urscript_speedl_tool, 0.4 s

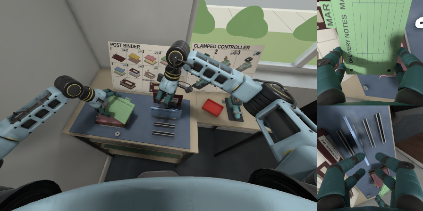R 28 444 314, -16 98 -14, -45 -20 -87, 19, tips 19 -17 130, 19 18 131, -19 18 131, -19 -18 131. L -245 517 344, 32 91 27, -45 40 -80, 100, tips 19 58 131, 19 -57 132, -19 -57 131, -19 59 132. Base. Camera 650, 0 84 54, 100 0 0

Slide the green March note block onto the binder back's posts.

speedl(in_tool([0.067, -0.045, 0.033, 0.29, 0.18, -0.53]), a=5) # right
rq_move(211) # right
set_thumb([0.000, 0.000, 0.000]) # right
set_index([0.000, 0.000, 0.000]) # right
set_middle([0.000, 0.000, 0.000]) # right
set_ring([0.000, 0.000, 0.000]) # right
speedl(in_tool([-0.075, 0.045, 0.005, -0.44, -0.24, -0.45]), a=5) # left
rq_move(62) # left
set_thumb([0.000, 0.000, 0.000]) # left
set_index([0.000, 0.000, 0.000]) # left
set_middle([0.000, 0.000, 0.000]) # left
set_ring([0.000, 0.000, 0.000]) # left
set_base([0.000, 0.000, 0.000])
